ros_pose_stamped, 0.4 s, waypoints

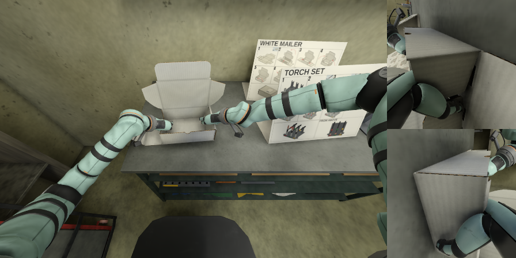R 567 -73 28, 67 2 -74, -6 100 -3, 25, tips 12 21 104, 17 59 105, 3 57 104. L 541 131 17, 65 12 -75, -9 99 9, 0, tips 12 -34 104, 18 -44 104, 2 -41 104. Base. Head 0 43. Camera 146 1 486, 63 0 -78, 0 -100 0
right_pose: {position: {x: 0.5674, y: -0.0726, z: 0.0276}, orientation: {x: -0.033, y: 0.933, z: -0.002, w: 0.359}}
right_gripper: {position: 0.0246}
right_thumb: {thumb_x: 0.0122, thumb_y: 0.0207, thumb_z: 0.1039}
right_index: {index_x: 0.0167, index_y: 0.0590, index_z: 0.1047}
right_middle: {middle_x: 0.0031, middle_y: 0.0568, middle_z: 0.1043}
left_pose: {position: {x: 0.5408, y: 0.1314, z: 0.0171}, orientation: {x: -0.027, y: 0.936, z: 0.056, w: 0.347}}
left_gripper: {position: 0.0000}
left_thumb: {thumb_x: 0.0120, thumb_y: -0.0337, thumb_z: 0.1044}
left_index: {index_x: 0.0175, index_y: -0.0439, index_z: 0.1044}
left_middle: {middle_x: 0.0015, middle_y: -0.0414, middle_z: 0.1044}
base: {forward: 0.0000, left: 0.0000, turn_left: 0.000}
head: {pan: 0.000, tilt: 0.750}

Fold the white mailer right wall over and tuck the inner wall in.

right_pose: {position: {x: 0.5704, y: -0.0745, z: 0.0317}, orientation: {x: -0.032, y: 0.926, z: 0.003, w: 0.377}}
right_gripper: {position: 0.0222}
right_thumb: {thumb_x: 0.0122, thumb_y: 0.0228, thumb_z: 0.1029}
right_index: {index_x: 0.0166, index_y: 0.0582, index_z: 0.1048}
right_middle: {middle_x: 0.0033, middle_y: 0.0576, middle_z: 0.1042}
left_pose: {position: {x: 0.5421, y: 0.1303, z: 0.0119}, orientation: {x: -0.023, y: 0.937, z: 0.057, w: 0.345}}
left_thumb: {thumb_x: 0.0161, thumb_y: -0.0689, thumb_z: 0.0824}
left_index: {index_x: 0.0156, index_y: -0.0226, index_z: 0.0920}
left_middle: {middle_x: 0.0037, middle_y: -0.0330, middle_z: 0.0995}
base: {forward: 0.0000, left: 0.0002, turn_left: 0.000}
